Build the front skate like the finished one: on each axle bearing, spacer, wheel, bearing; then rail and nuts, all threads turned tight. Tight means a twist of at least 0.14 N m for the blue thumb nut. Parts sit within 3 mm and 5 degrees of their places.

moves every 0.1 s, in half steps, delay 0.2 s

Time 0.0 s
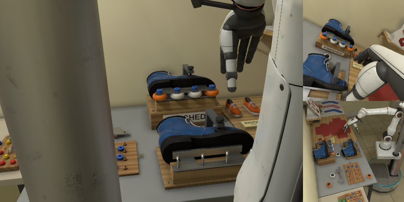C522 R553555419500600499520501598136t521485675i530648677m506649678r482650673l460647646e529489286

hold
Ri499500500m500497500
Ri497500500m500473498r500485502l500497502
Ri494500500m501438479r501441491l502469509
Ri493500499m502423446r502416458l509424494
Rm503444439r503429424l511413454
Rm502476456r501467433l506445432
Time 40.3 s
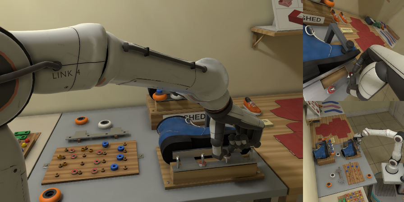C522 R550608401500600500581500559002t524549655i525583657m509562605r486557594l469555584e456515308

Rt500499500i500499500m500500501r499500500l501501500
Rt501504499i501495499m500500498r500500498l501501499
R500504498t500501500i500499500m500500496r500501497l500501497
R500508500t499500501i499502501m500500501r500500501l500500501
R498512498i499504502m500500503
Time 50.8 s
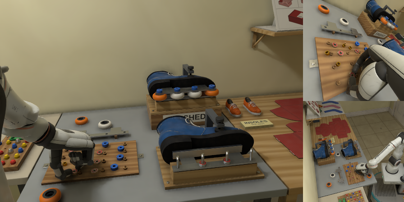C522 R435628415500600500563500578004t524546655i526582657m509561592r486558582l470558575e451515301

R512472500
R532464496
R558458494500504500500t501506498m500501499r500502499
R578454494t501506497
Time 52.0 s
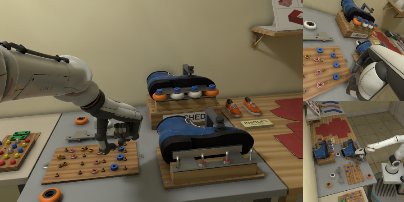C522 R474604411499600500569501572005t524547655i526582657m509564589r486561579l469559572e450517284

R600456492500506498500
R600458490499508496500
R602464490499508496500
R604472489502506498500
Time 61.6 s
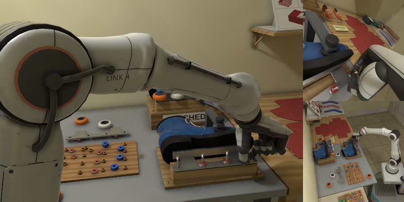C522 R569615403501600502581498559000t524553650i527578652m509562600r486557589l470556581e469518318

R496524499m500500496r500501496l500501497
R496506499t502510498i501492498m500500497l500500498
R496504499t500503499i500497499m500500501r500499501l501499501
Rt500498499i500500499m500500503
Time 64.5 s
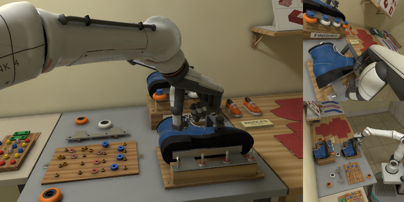C522 R520587408502600500575499567016t524540655i525593656m508561605r486557594l470555585e445516293

R402542510500494502500
R404548509498494502500
R404550509499492504500
R406550509501492504500
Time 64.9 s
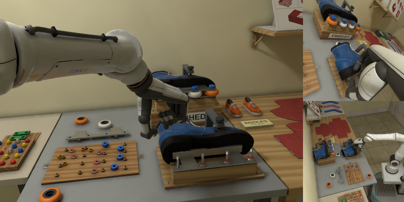C522 R498595410502600500571499570016t524540655i525593656m508561605r486557594l470555585e445517286

R408550509501494504500
R406550509498494502500
R406550509498492502500
R406550509501492504500
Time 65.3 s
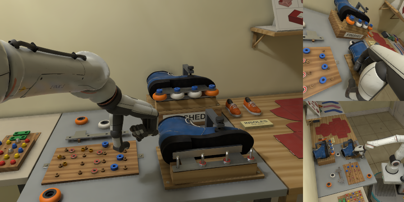C522 R478605412502600500568499573016t524540655i525593656m508561605r486557594l470555585e449517284

R408550507501494504500
R416546507500494502500
R430542507498494502500
R448538505
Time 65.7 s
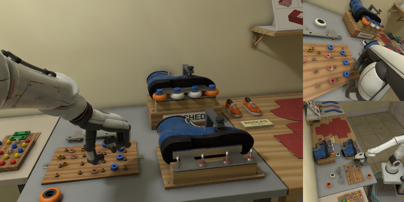C522 R461615413502600500565499576016t524540655i525593656m508561605r486557594l470555585e452517287

R464534502
R484520499
R496508499
hold
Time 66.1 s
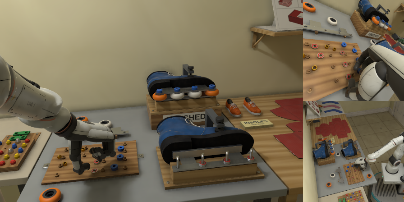C522 R450622414501600499563500577016t524540655i525593656m508561605r486557594l470555585e453516293

hold
hold
hold
R502498500
hold
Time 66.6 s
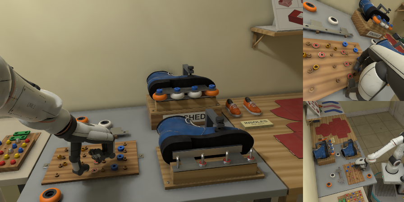C522 R450623414501600499563500577016t524540655i525593656m508561605r486557594l470555585e453516294

hold
R502500500
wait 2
R502510500
R502522500
R500526498
R500522498
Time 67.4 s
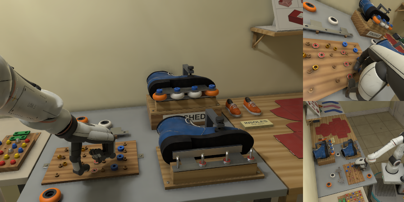C522 R451624414500600500563500577016t524540655i525593656m508561605r486557594l470555585e453516294

R502516498
R502510500
R500504500
R500502500i499501501
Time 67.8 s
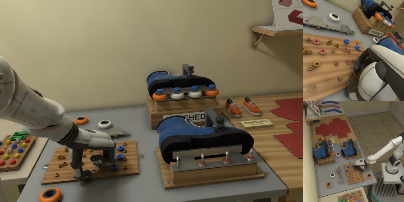C522 R451629414501600499563500577016t524540655i525593656m508561605r486557594l470555585e452515297

hold
hold
R502496502
R502492502t501503500i500499501
Rt500505500i500495501
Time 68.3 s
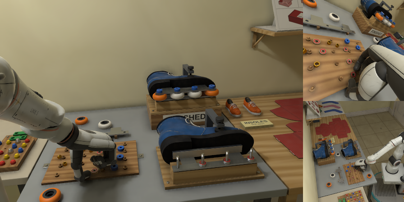C522 R451629414500600500563500577016t524540655i524593656m508561605r486557594l470555585e452515297

R502496500
Rt500503500i501494500
Rt500502500i501494499
Ri501494499
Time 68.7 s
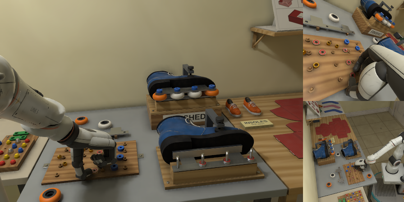C522 R451628415500600500563500577010t524544655i524590658m508561605r486557594l470555585e452515297

R500500500t500502500i500494500
Rt500503500i500495500
Rt500504500i500495500
Rt500500499i500498499
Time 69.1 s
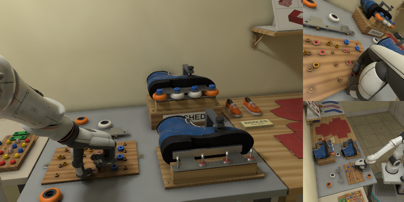C522 R451628415500600499563500577005t524546655i525584657m508561605r486557594l470555585e452515297

Rt501503498i501495497m500501499r500501499l500501498
Rt502507496i502492495m500500496r500500496l501500496
Rt502510496i502490495m500500495l501501496
Rm500500495r500500496l501501496
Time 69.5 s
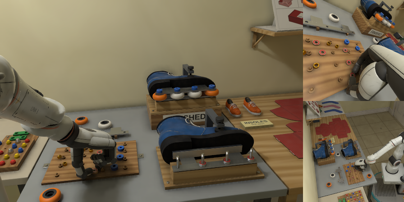C522 R451628415500600499563500577004t524546655i526582657m509562604r486557593l470556584e452515297

Rt501511495i502489495m500500495r500500496l501501496
Rm500500496r500500496
Rm500500496r500501496l500501497
Rt501512495i501490495m500500496r500501496l500501497
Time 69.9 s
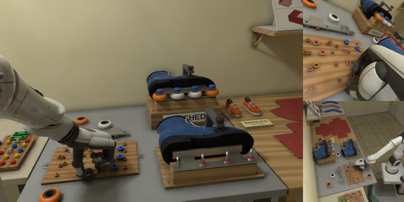C522 R451628415500600499563500577004t525546655i526582657m509562598r486557587l470557579e452515297

R502496500m501500496r499501496l500501497
R502494500m501500496r499501496l500501497
R500488498
R502482498m500502498r500502498l500501498
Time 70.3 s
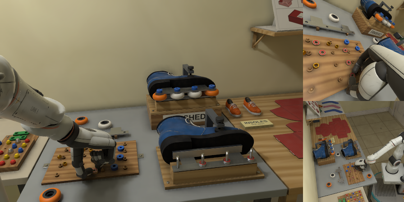C522 R451628415500600500563500577004t524546655i526582657m509562593r486558583l470558575e452515297

R511468496
R527456493
R548444487500504500500m500501499r499502499
R566438482500510500500
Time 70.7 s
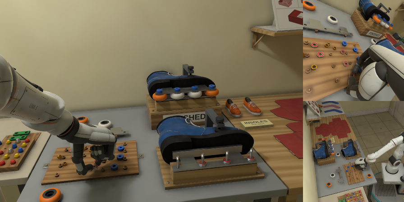C522 R452623414501600500563500577005t524546655i526582657m510563590r486559580l469559573e452516294

R577434478500512500500
R583434477500512500500
R585434476500512498500
R587438476500512498500
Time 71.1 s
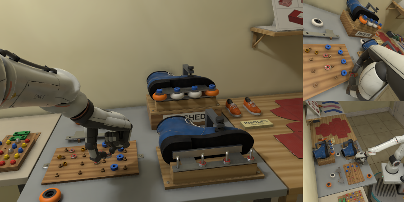C522 R467609410499600500568500573005t524546655i526582657m510564589r485561580l469559572e452517284

R593446475500514498500
R599462472500514498500
R603480471497512496500
R603496471497512496500
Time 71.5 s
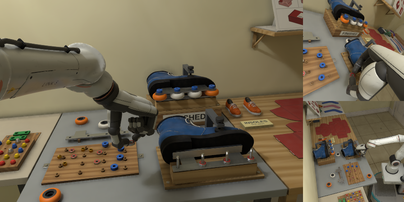C522 R486597405499600501575500567005t524546655i526582657m510564589r485561580l469559572e447519279

R591510475500512498500
R575520478500510498500
R556526484499506496500
R539528491
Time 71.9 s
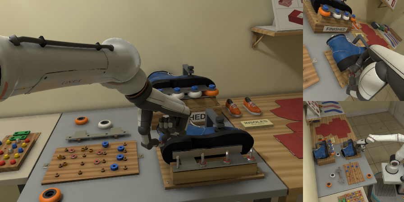C522 R507597399499600500580501560005t524546655i526582657m510564589r485561580l469559572e441518283

R520520496
hold
hold
hold
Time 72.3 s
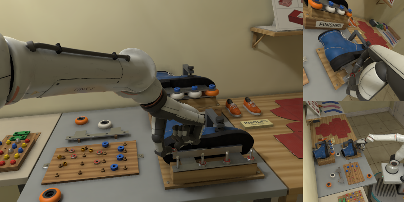C522 R512601398500600500581501559005t524546655i526582657m510564589r485561580l469559572e441517285

R506506499
R512514500
R512516500
R510510500
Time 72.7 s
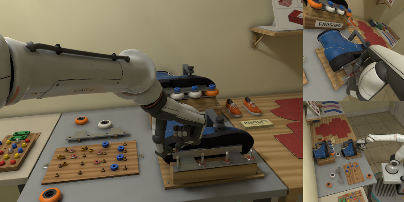C522 R513602398500600500581500559005t524546655i526582657m510564589r485561580l469559572e441517285

R506508499
R504508499
hold
hold
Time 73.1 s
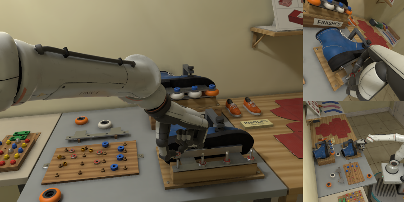C522 R515605398500600499581500559005t524546655i526582657m510564589r485561580l469559572e442517287

hold
R500502500
R500504500
hold
hold
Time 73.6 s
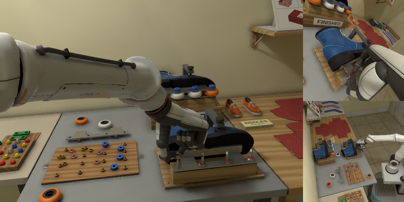C522 R515605398500600500581500559005t524546655i526582657m510564589r485561580l469559572e442517287

hold
R500504500t503519491i503484492m500499501r500500501l501500501
R500508500t504527485i505476485
R502510500t504529484i505474484
R502510500t504530484i506473483m500501500r500501499l500500499
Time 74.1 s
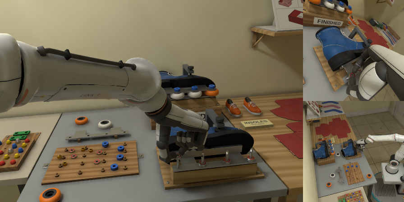C522 R515606398500600499581500559005t524547655i525582658m510564590r486561580l469559573e442517288

R500512500m500501499
R500516500
R500526498
R500536498
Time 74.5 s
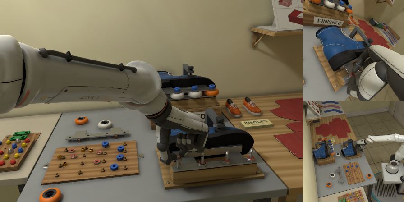C522 R515608398501600500581500559005t523547655i525582658m510564589r486561580l469559572e442517288

R500544498t505529485i506472482
R500552498
R500554498
R500552498
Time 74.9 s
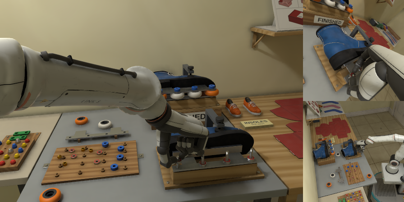C522 R515611398501600501581499559005t523546655i526582657m510564589r486561580l469559572e443517289

R500544498
hold
hold
R500510498
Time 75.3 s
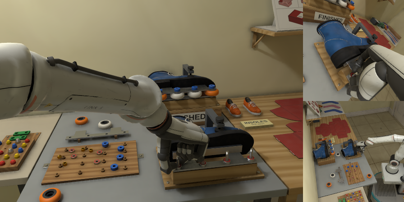C522 R516615398501600501581499559006t523546654i526582657m510564589r486561580l469559572e443516290

R500498498t504523490i504479488
R500494498t501508497i501492496
Rt500499499i500500499
Rt500498499i500501499
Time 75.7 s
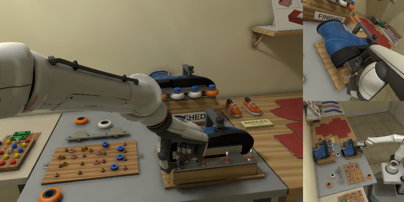C522 R515614398500600499581500559005t523547655i526582658m510564589r486561580l469559572e443517290

Rt500497499i500502499
Rt500496500i500503500
Rt500499500i499505500m500498506r500497504l501498504
Rt501502500m500499508r500496505
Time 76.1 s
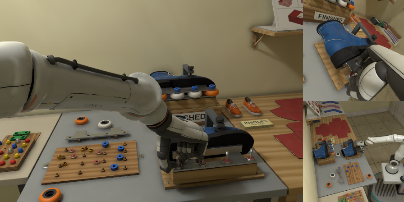C522 R515614398500600500581500559008t523544654i526583657m510564589r486561580l469559572e443516290

Rm499499508r500497509l501497508
R497494496t501502500m499500509r500499507
R497488494t501504500i500497500m499499509r500500508l501499508
R497490496t501505500i501495500
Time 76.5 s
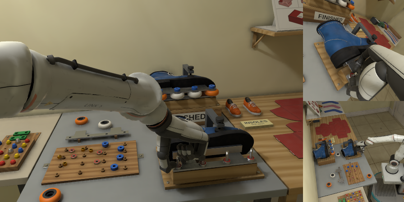C522 R515614398500600499581500559008t524545654i525588657m509563597r486557587l469556579e443516290

R500496498i501495500
Rt500503500i500496499r500500501
Rt500503498i500495497m500500499r500500499l500500499
Rt500499500i500498500m500501500r500500501l501500500
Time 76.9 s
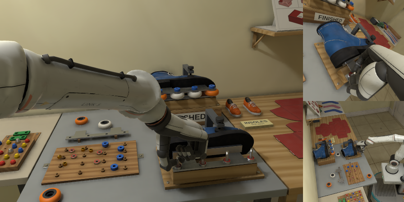C522 R515612397500600500581500559001t525550654i526583657m509561605r486557593l470556585e442517288

Rt500501499i500497499r500500499l500500499
Rt501507498i502492497m500501497r500500497l500501497
Rt502513495i503487494m500500495r500500496l501500496
R500504500t500499502i500502501m500500502r500500502l501500501
R500508500t499496502m500500503r500500503l500500502
R500512500i498504502l500500503
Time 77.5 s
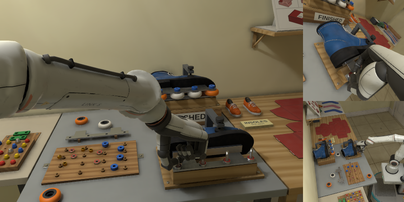C522 R515612397500600499581500559000t525555653i527579655m509562602r486557591l470556582e443517289

R500516500t499497501m500500501
R498520498t500499500i499501501m500500501
R498530498t500500501
R500538498
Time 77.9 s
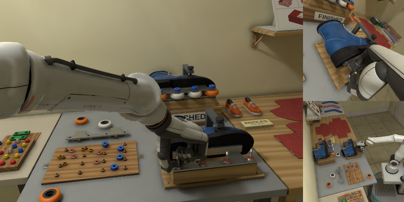C522 R515614397500600500581500559000t524551654i526581656m509562604r486557593l470556584e443517289

R497544496t501501501i500500501
R497544496t501505499i500497500m500500496r500500497l500500497
Rt502510498i501492498r500500496l501500496
Rt503516495i502487496m500500495r500500496
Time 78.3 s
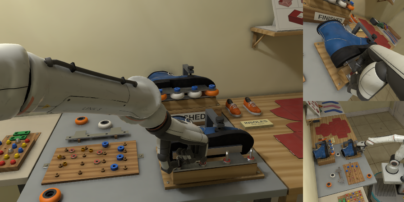C522 R515615398501600502581498559000t523552652i526580653m509562605r486557594l470556585e443516289

Rt504518495i503485495m500500495r500500496l501501496
R499536496r500500496
R497522496m500500496r500501496l501501497
R498506498t502513496i499489496r500500498l500500498
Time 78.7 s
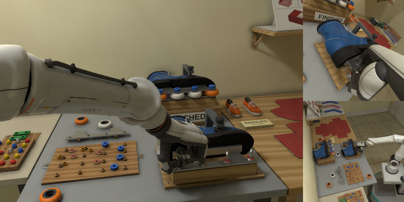C522 R515615398501600502581498559000t524553650i528578651m509562599r486557589l470556580e443516290

R498504500t500504498i498496498m500500501r500500501l500500501
R498506500t499498498i499500498r500500502
Rt500497499i500501499
Rt500497499i500502499
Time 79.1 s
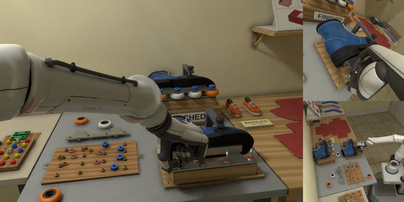C522 R515615397500600501581500559000t524555652i530578653m509562596r486557586l470557577e443517289

Rt500497500i500503500
hold
Ri500502501
Rt501498500
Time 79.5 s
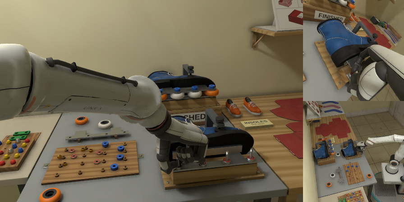C522 R515615397500600500581500559000t524551650i530581651m509562598r486557588l470557579e443517290

hold
R500500500
R500484500
R500466500t500501500i500501501
R500446500t499500501i499502501m500500502r500500502l500499501
R498438500t500497503i498505503m500500504r500500503l500500502
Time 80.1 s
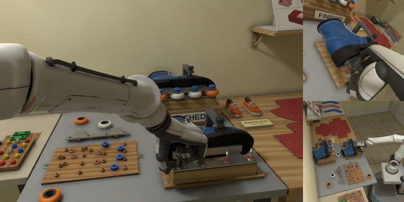C522 R515614397500600499581500559001t525549650i529582652m509562598r486557588l470557579e443517289

R487432508500494500500t499496503i497506503m500500505l501499503
R471434518500486500500t500496503i497505503m500500505r499500503l500500502
R447444532500474500500t500497502r499500503l500500503
R429460543500466502500i498501501m500500502l500500502
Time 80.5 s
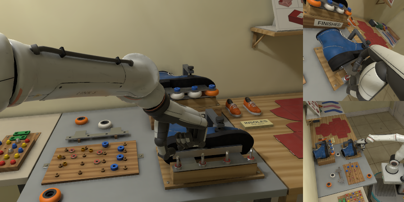C522 R514602398501600500580499560006t524547652i528586655m509562601r486557590l470556581e441517286

R420478551498462502500r500500502
R416494554500462502500i499501500m500500501l501499501
R414502554500462502500
R414510552500460502500
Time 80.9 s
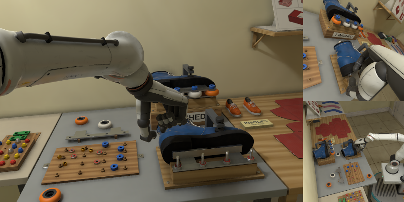C522 R500592406501600499564500577010t524544654i525589656m509562605r486557593l469556584e443518284

R418520551502460502500
R420532551503462504500
R423542548503462504500
R425550546503462504500
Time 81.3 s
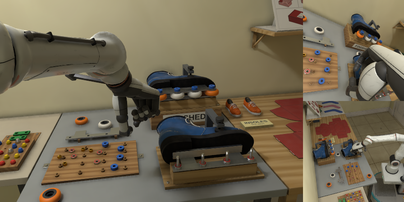C522 R482594418502600499539500592011t524544654i525590656m509562605r486557594l470555584e447517287

R427552546503462504500
R427554546503462504500
R427554546503462504500
R429554545502462502500
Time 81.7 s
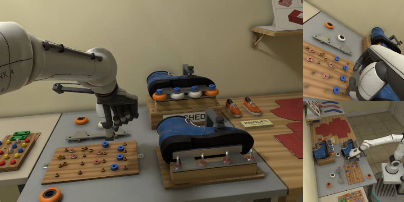C522 R465604428502600499511501599011t524544654i525590656m509562605r486557594l470555584e450515296

R433550543502464502500
R438548538503468504500
R454546529503480504500
R469540520503490504500
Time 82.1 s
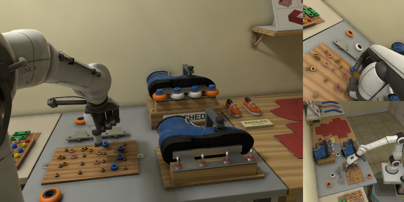C522 R449615438502600499483501598011t524544654i525590656m509562605r486557594l470555584e451515310

R485524509
hold
hold
hold
